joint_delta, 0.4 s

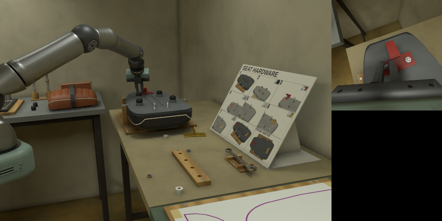R joints 9 61 36 55 -18 44 -30, 807 154 122, 38 35 -86, 68 -73 0, 12. Torso joints 508. Base. Camera -273 -1050 418, 70 67 -25, 68 -73 -4

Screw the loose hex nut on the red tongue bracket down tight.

R462464425544496439647488 B500500500
